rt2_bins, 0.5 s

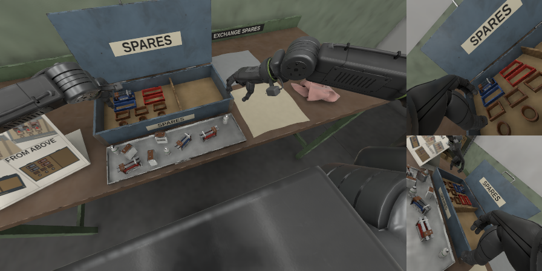R 444 -263 181, 11 7 -99, 82 55 13, 43, tips 13 12 104, 20 67 105, 5 68 105, -8 34 56, -18 33 50. L 592 148 157, 13 1 -99, -99 -7 -13, 44, tips 13 -11 104, 20 -68 105, 5 -68 106, -8 -34 55, -18 -33 50. Base. Head -20 58. Camera 118 -24 545, 50 -18 -85, -34 -94 0

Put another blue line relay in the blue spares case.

0 129 207 106 128 128 128 113 128 128 128 128 128 128 128 128 128 128 128 128 128 128 128 54 132 120 127 135 139 115 128 128 128 128 128 128 128 128 128 128 128 128 128 128 128 128 128 128 128 128
